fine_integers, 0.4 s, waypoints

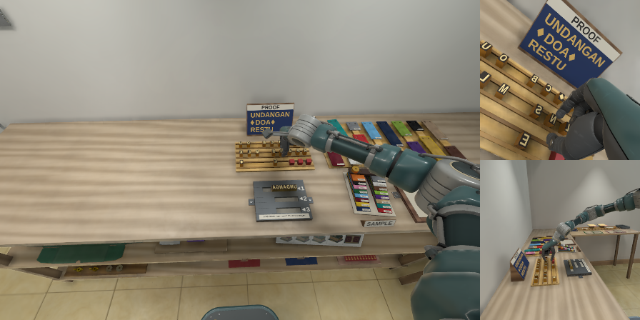R 641 -196 62, 0 1 -100, 100 -4 0, 13, tips 15 27 124, 15 67 125, 7 43 72, -10 40 66, -21 40 59. Base. Camera 130 -8 651, 62 -3 -78, -5 -100 0
64052,-19562,6197,-22642,-21696,-75,1259,1474,2737,12399,1470,6708,12537,671,4285,7239,-960,4038,6619,-2108,3966,5923,0,0,0

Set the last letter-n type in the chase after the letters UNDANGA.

65033,-19924,6039,-22676,-21710,-99,1244,1493,2773,12401,1452,6667,12527,572,4381,7465,-963,4043,6593,-2117,3864,5915,0,-2,-2
